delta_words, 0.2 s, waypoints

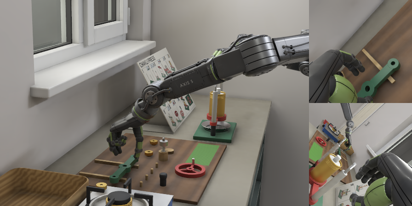R 276 381 1955, -44 81 -40, -36 -56 -74, 30, tips 15 25 124, 21 70 125, 4 70 125, -12 70 122, -28 72 109. L -70 513 1384, 0 100 0, 86 0 -51, 50, tips 15 -14 125, 24 -79 125, 6 -80 125, -10 -40 66, -22 -39 60. Base. Camera 588, 1 25 97, 100 -2 0

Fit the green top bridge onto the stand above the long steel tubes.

R right 0 tipaway 0 open 1t500500500i500500500m500500500r500500500l500500500 L left 11 down 7 near 14 ccw 2 tipleft 1 close 1t500500500i500499499m500499500r500500500l500500499 B500500500
